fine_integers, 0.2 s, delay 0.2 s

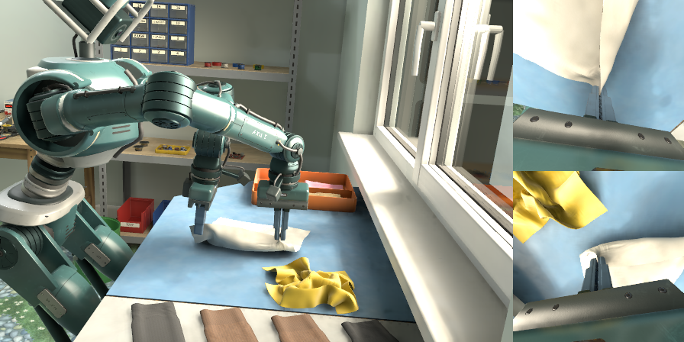R 530 -164 793, 1 7 -100, -100 1 -1, 2. L 344 -166 791, -10 7 -99, -1 -100 -7, 2. Base. Camera 521 -1224 1242, -5 96 -28, 100 7 6
53019,-16420,79267,-21743,21859,688,243,34439,-16589,79143,-30666,158,1493,191,0,0,0

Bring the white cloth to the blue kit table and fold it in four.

53350,-15046,81052,-21484,22106,678,183,34852,-14784,80946,-31213,433,1701,89,5,6,1
